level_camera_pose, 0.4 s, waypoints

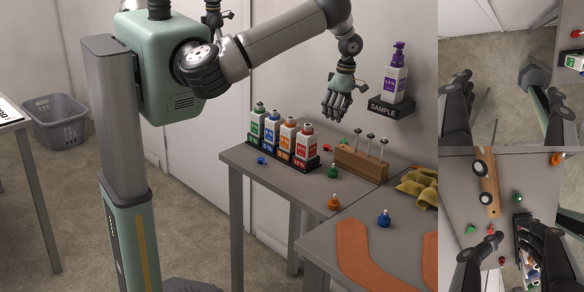R 374 671 1409, -10 99 -8, -77 -13 -63, 24, tips 0 -22 145, 23 20 146, 0 20 146, -23 20 146. L -36 563 1848, 0 100 0, 48 0 -88, 126, tips 0 76 145, 23 -74 147, 0 -74 147, -23 -74 147. Base. Camera 1720, -2 48 88, 100 3 0
R594668602490599492423487437024t500500500i500500500m500500500r500500500 L491641712500600500548500412126t500500500i500500500m500500500r500500500 B500500500

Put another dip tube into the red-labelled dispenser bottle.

R626668577491599492423488437024t500499500i500499500
